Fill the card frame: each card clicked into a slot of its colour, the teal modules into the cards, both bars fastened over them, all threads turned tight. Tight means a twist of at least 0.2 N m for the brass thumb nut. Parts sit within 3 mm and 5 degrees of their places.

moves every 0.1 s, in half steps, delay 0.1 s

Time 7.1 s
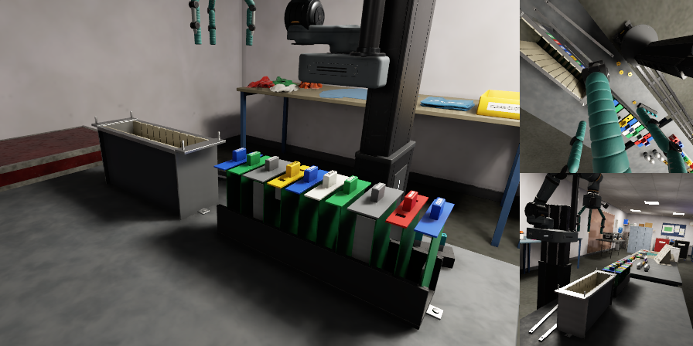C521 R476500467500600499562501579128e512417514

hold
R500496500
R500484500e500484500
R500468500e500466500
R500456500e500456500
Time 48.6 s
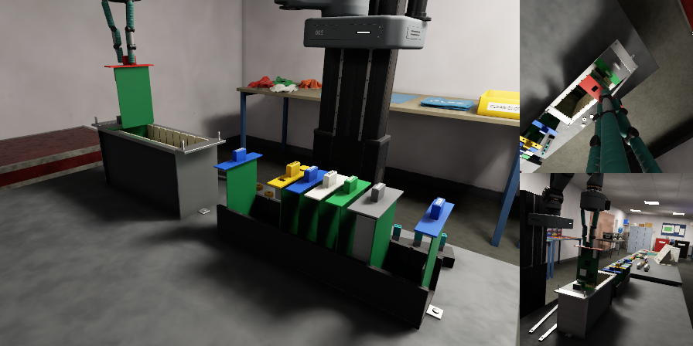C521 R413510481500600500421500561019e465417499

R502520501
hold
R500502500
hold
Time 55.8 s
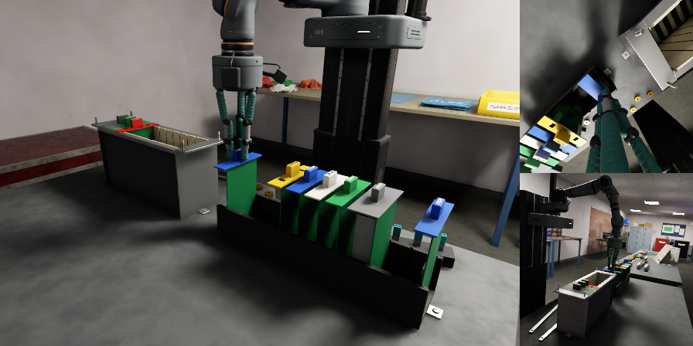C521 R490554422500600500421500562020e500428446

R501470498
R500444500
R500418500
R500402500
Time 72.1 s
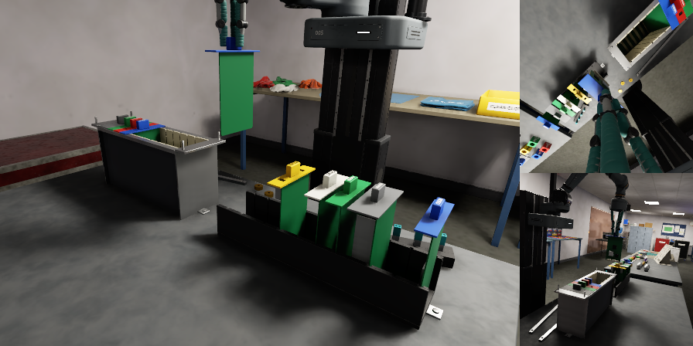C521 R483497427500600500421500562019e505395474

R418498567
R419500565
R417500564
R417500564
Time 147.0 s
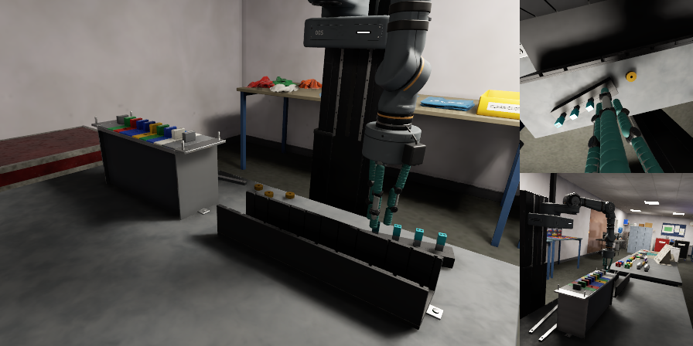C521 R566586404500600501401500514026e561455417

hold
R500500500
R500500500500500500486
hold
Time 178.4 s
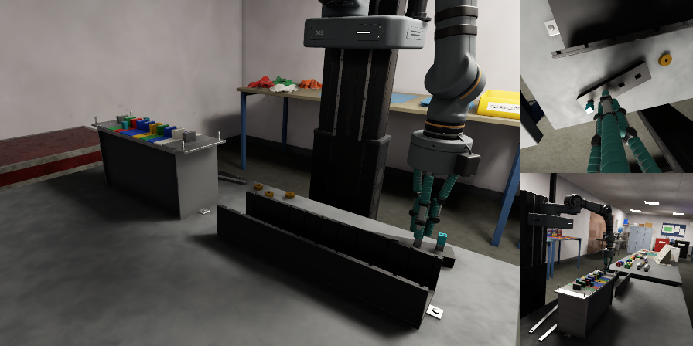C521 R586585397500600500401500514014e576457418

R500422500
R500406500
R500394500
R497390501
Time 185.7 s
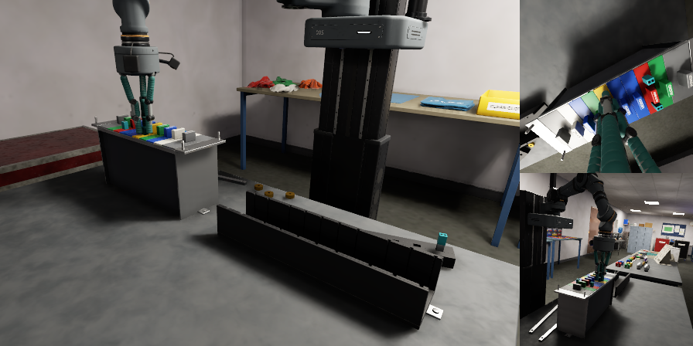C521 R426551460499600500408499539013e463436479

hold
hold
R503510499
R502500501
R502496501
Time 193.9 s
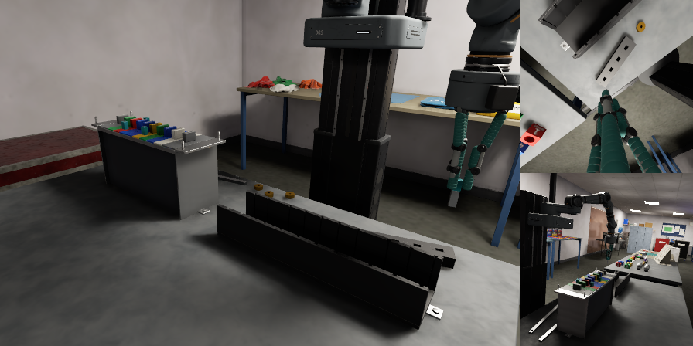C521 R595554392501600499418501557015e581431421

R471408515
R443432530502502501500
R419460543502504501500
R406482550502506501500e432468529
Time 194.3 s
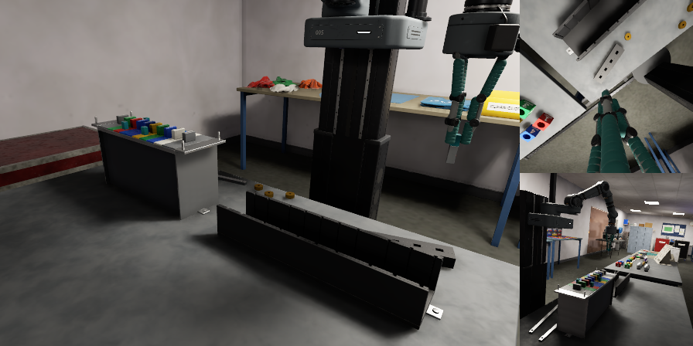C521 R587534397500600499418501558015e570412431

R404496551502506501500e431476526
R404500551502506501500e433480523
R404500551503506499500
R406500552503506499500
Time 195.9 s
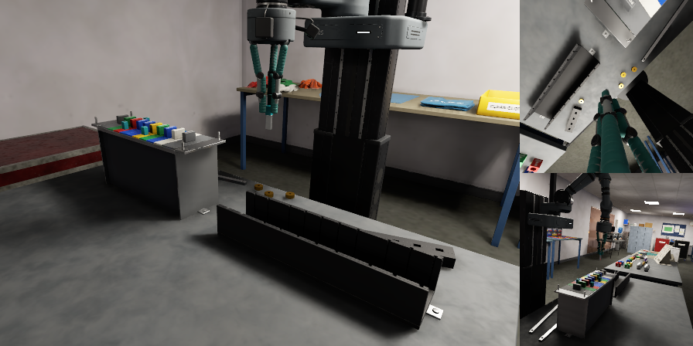C521 R504532439500600500429500570015e510403456

R404500551500506500500
R405500549501506503500
R405500549501506503500
R406502550
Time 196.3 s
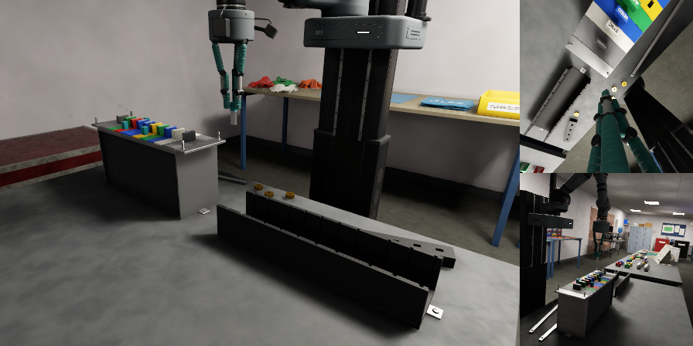C521 R480532451501600500432500574015e492404470

R406502550499504502500
R405500549499506502500
R404500551500506500500
R405500549502506501500
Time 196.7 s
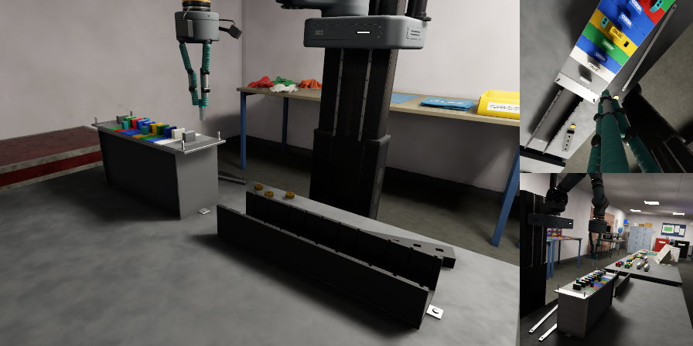C521 R462533460501600500435501576015e482407479

R408502546501506503500
R417504542501506503500
R438512532
R464522518
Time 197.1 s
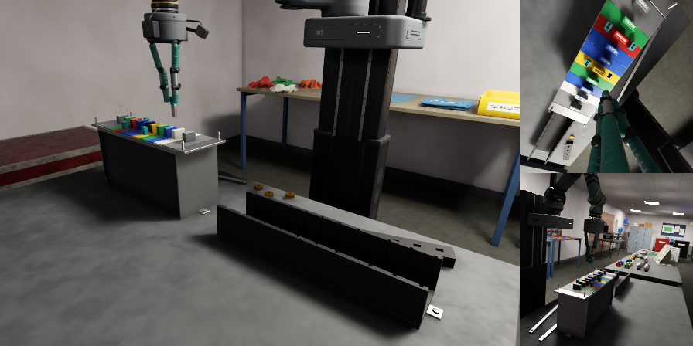C521 R442533471501600500438500578015e472413488

R485524508
R496516500
R500508500
R500504500
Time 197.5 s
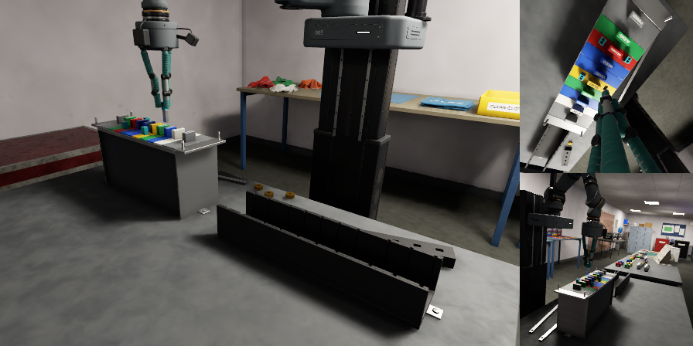C521 R436537473500600501438500579015e468417489

R500502500
R501502498
hold
hold
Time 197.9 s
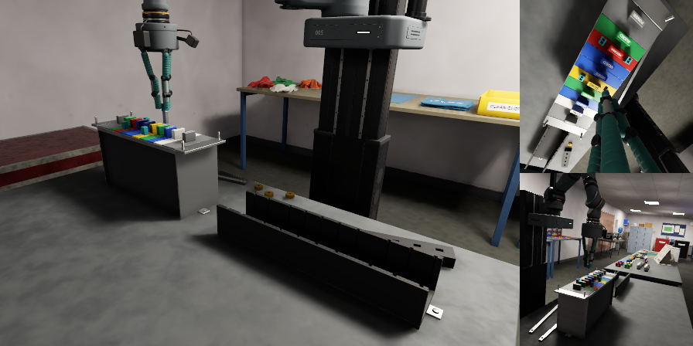C521 R436538473500600501438500579015e468417489

hold
hold
R499512502498500499500
R499524502
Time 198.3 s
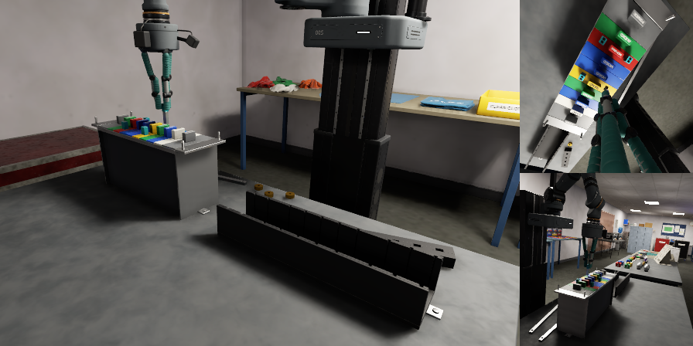C521 R437538473500600500438500579015e468417489

R497526501
R499520502499502502500
R500516500
R502518501500500500500
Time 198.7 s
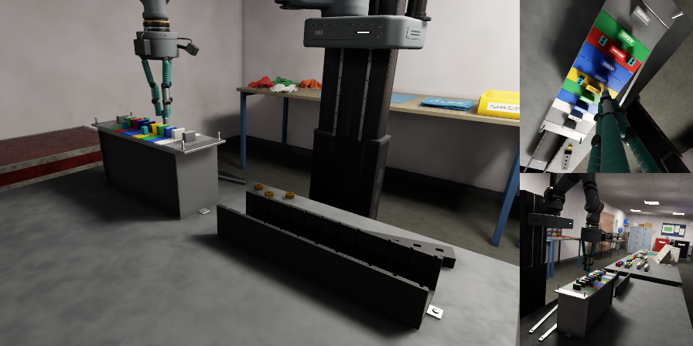C521 R436543473500600499439500579014e466421489

hold
R501518498
hold
hold
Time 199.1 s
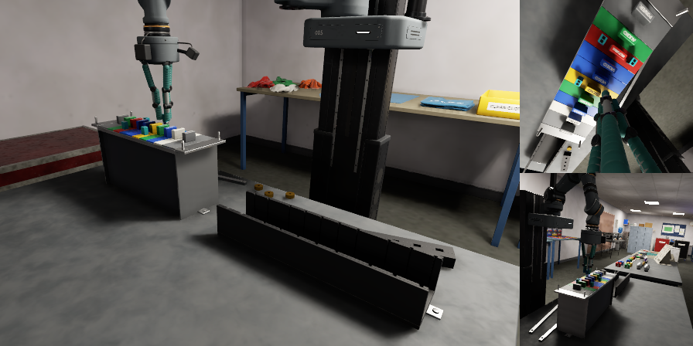C521 R436545473501600500439500579014e465423488

R500508500
R500520500500498500500
R498518499500496500500
R498510499500494500500
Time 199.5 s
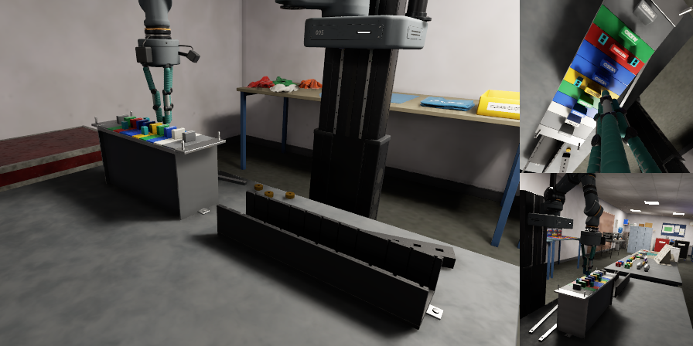C521 R436547473500600500438500578014e465424488

R500504500500492500500
R500504500500492500500
hold
hold
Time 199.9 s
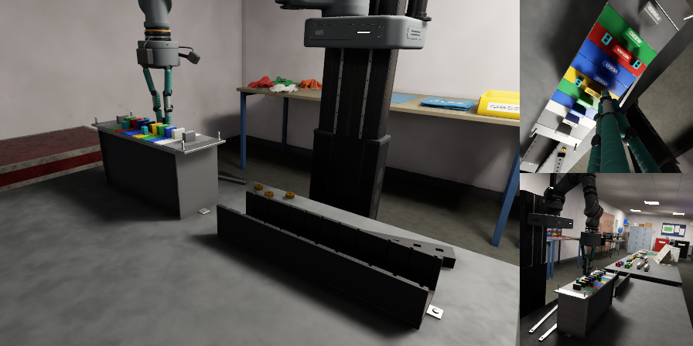C521 R436548474500600500434500575014e464425488

R501504498500500500490
hold
hold
hold
R501506498
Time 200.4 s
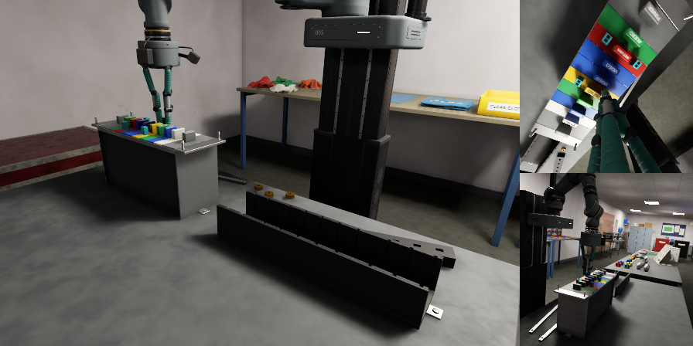C521 R436548474500600500434500575014e465425488

R501512498
R501518498
hold
hold
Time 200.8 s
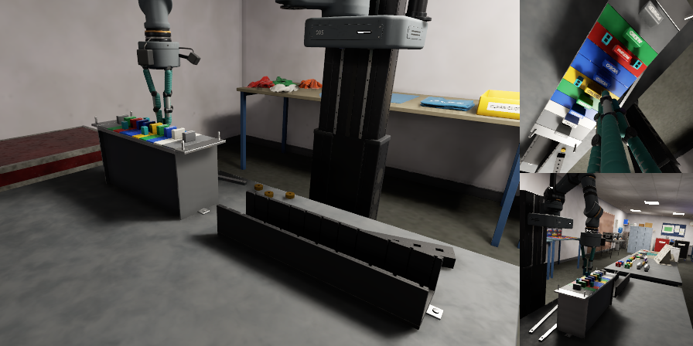C521 R436549474500600500434500575014e464425488

hold
hold
R501506498500504500500
R500508500500506500500
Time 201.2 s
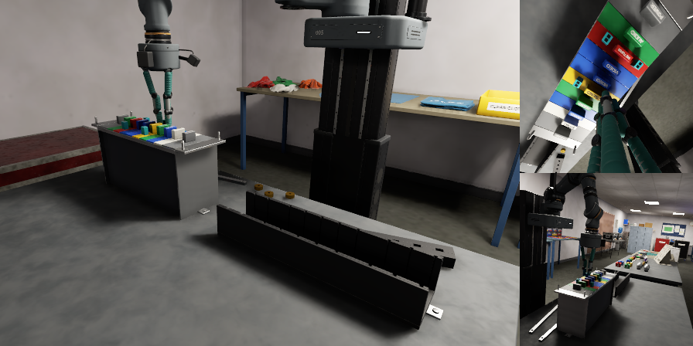C521 R436549474500600500434500575014e464426487

R500512500498506499500
R500516500498506499500
R500522500
R500526500
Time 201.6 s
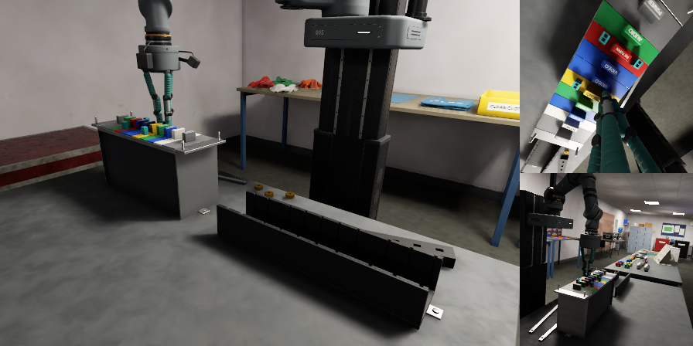C521 R436551474500600499438500578014e463427488

R500524500
hold
hold
R500516500
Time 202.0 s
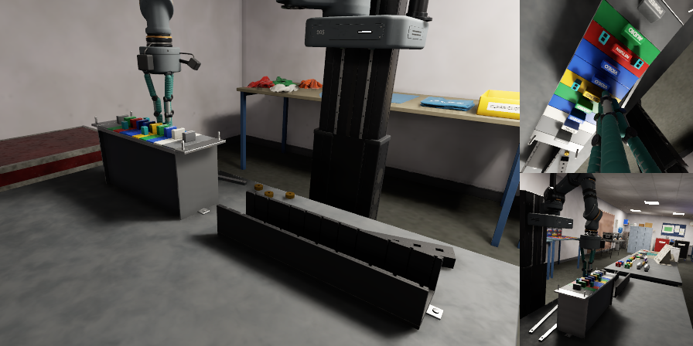C521 R436551474499600499438500578014e463428487

R500510500
R500502500
R500496500
hold
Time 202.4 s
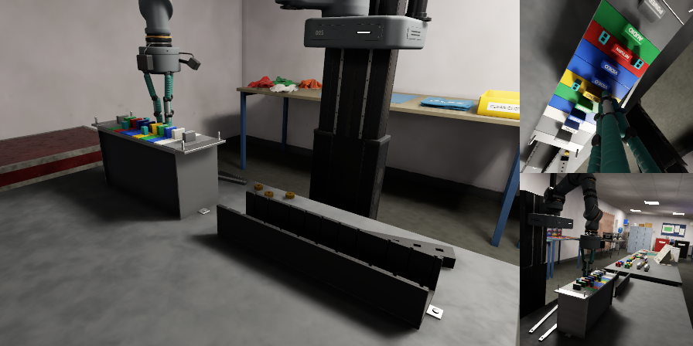C521 R436551474500600500438500578014e463427487

R500496500
hold
hold
R500496500500500500510
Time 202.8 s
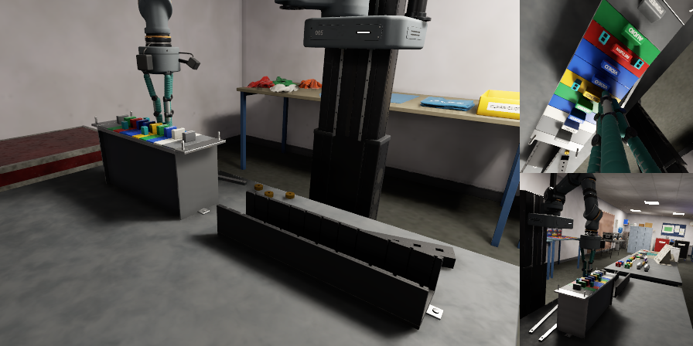C521 R436551474500600499438501578014e463427487

R500496500500500500507
hold
hold
R500490500
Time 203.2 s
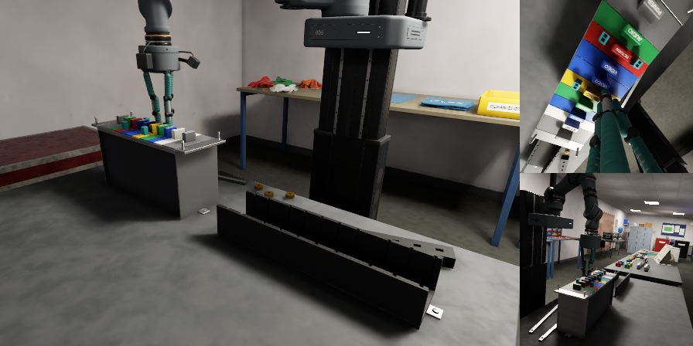C521 R436551474500600499438500578021e464427488

R500470500
R502446501
R502430501
R500418500
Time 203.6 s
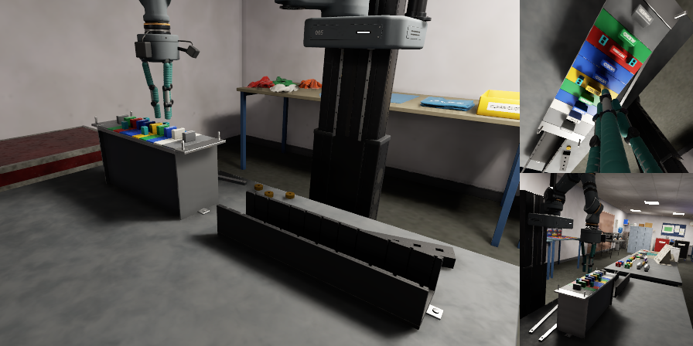C521 R436542474500600499438500578021e466421489

R498412499
R500408500
R500406500e538452523
R500408500
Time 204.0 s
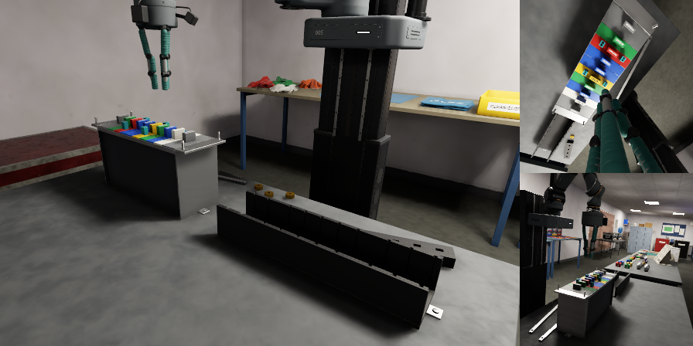C521 R436522473500600499438500578021e473409492

R499408502
R500416500
R500434500
R500458500
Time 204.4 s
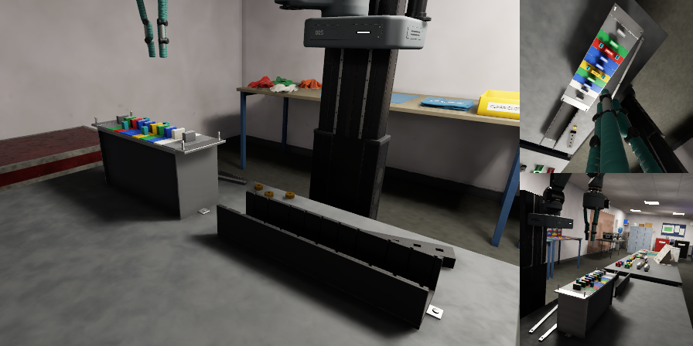C521 R436502474500600499438501578021e482399497

hold
R498498499
hold
hold
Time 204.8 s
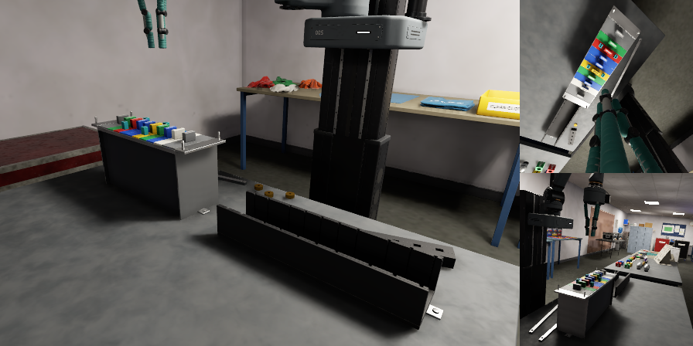C521 R436499474500600499438501578021e483398497

B500503495
B500514482
B500528464
B499539450
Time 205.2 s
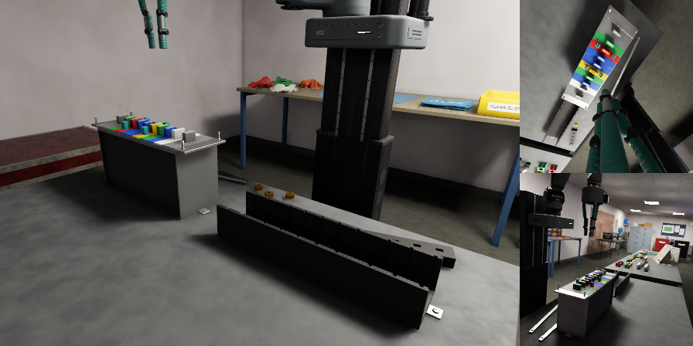C521 R437500478501600499442501582021e485399499

B498545442
B496545442
B494539449
B495527463
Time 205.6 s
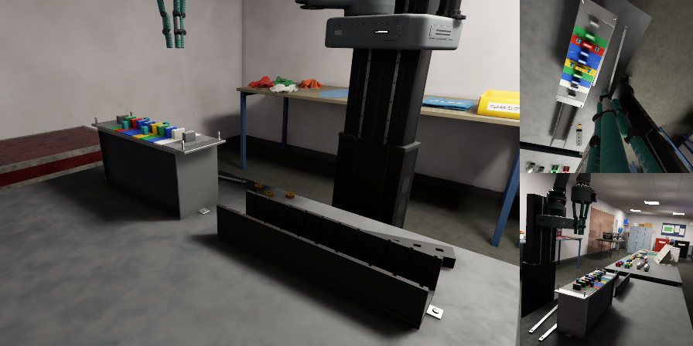C521 R445499488500600499455501589021e494398502

B497513481
hold
hold
hold
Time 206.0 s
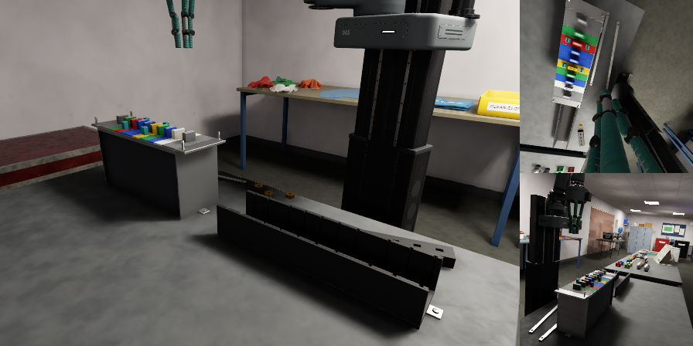C521 R448499493500600499460501592021e499398504

hold
hold
hold
hold
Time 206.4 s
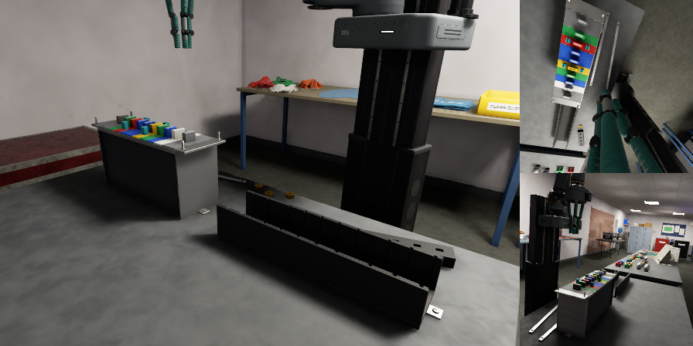C521 R448499493500600499460501591021e499398504

hold
R500504500
R500514500e500514500
R500526500e502528501
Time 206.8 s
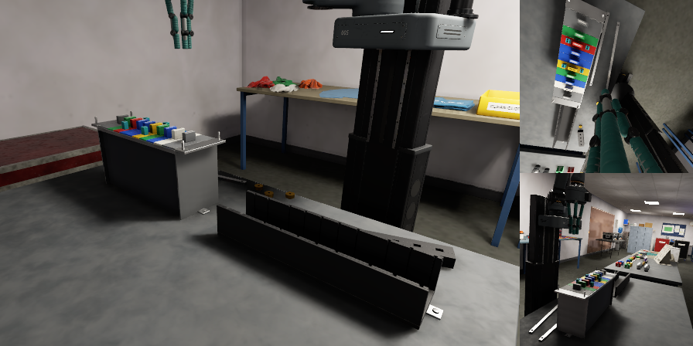C521 R448500493500600499460501591021e499399504

R500536500e502538501
R500546500e498542499
R500552500e496544498
R500548500e498542499
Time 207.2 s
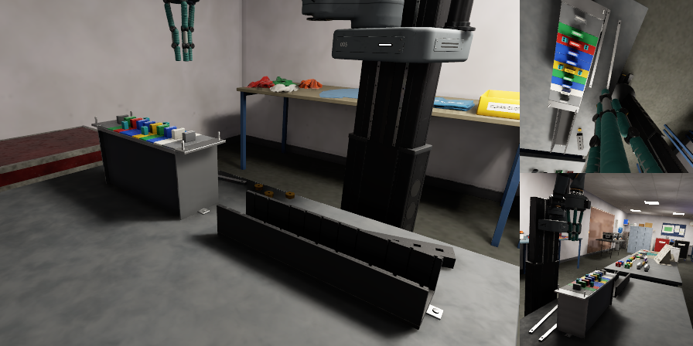C521 R448511493500600499460501591021e498409503

R500540500e500540500
R500540500e500540500
R500540500e500540500
R500538500e502540501
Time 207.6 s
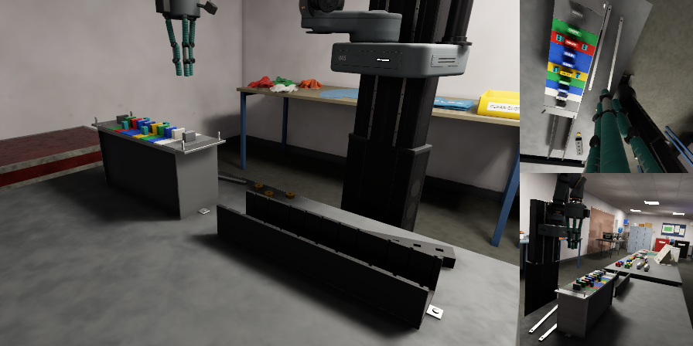C521 R448519493500600499460501591021e498415503

R500542500e500542500
R500542500e500542500
R501540498e502540501
R500540500e500540500
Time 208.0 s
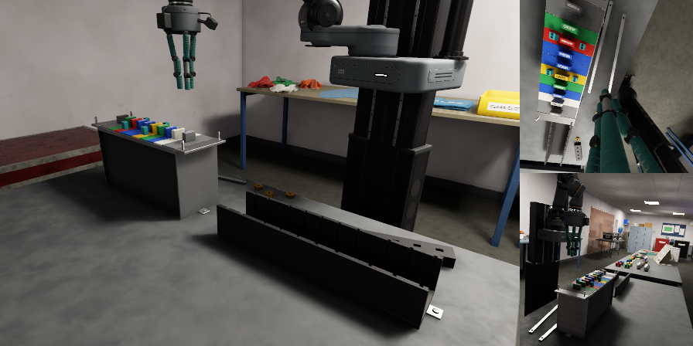C521 R448528493500600499460501591021e498425503

R500540500e500540500
R500538500e500540500
R500538500e502540501
R500534500e504538502
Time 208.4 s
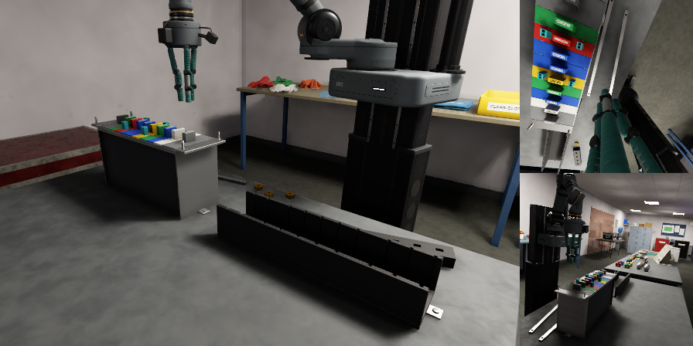C521 R448538493500600499460501592021e498436504

R500524500e504532500
hold
hold
hold
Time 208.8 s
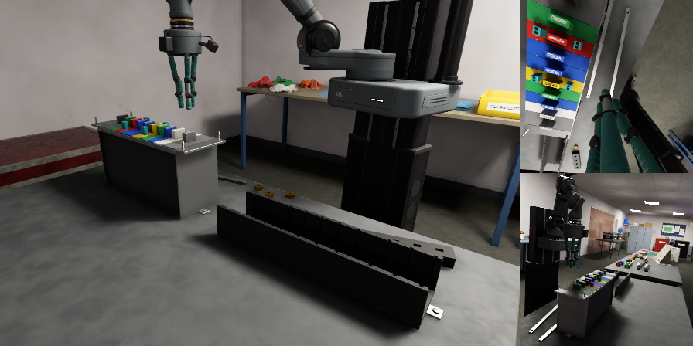C521 R448540493500600499460501592021e499440504

hold
hold
R506502505500490500516
R511502510500480500500
R515500514500472500500
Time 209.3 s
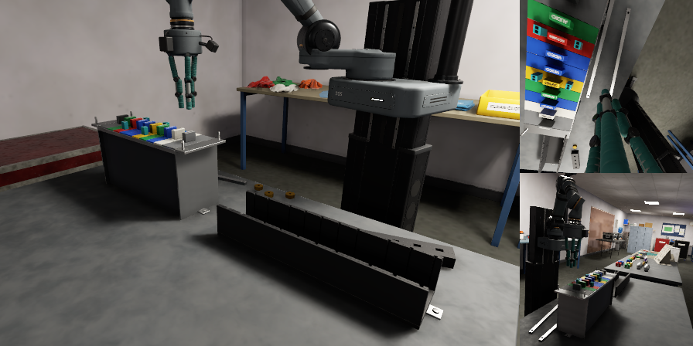C521 R448541493500600499457501590021e499439504

R519500516500468500500
R521502517500466500500
R521504517500464500500
R519506516500464500500
